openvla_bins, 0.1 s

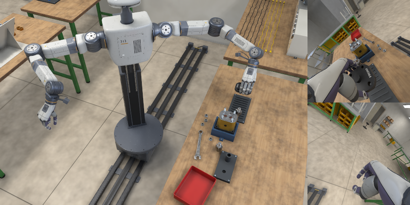R -559 125 1491, 3 68 73, -57 61 -55, 12, tips 15 28 124, 15 66 125, 6 43 74, -10 40 66, -22 39 60. L 562 -96 1701, 3 69 72, 41 -67 62, 75, tips 15 -4 125, 22 -94 126, 5 -94 125, -12 -95 122, -27 -91 109. Base. Camera 1372, -3 -69 -73

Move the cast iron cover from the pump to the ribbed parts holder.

128 128 128 128 128 128 31 128 128 128 128 128 128 128 128 128 128 128 128 128 128 128 135 129 143 128 128 128 160 128 129 128 128 128 128 128 128 128 128 127 128 128 128 128 128 128 128
